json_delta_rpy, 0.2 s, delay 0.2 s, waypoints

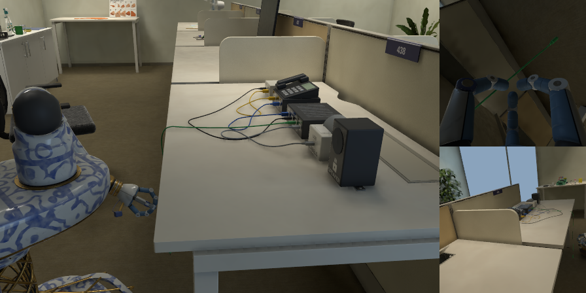R 458 117 437, 62 -58 -53, 39 82 -42, 16, tips 0 -16 132, 14 8 133, -14 8 133. Base. Camera -259 -949 1195, 65 66 -37, 71 -70 0

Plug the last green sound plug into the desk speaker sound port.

{"arm": {"position": {"x": 0.0, "y": 0.1, "z": -22.0}, "rotation": {"roll": 0.2, "pitch": 0.0, "yaw": 0.2}, "grip": 0.12, "thumb": {"thumb_x": 0.0, "thumb_y": -0.4, "thumb_z": 0.2}, "index": {"index_x": 0.7, "index_y": 0.0, "index_z": 0.2}, "middle": {"middle_x": -0.7, "middle_y": 0.0, "middle_z": -0.4}}, "base": {"forward": -0.3, "left": -0.5, "turn_left": 0.1}}
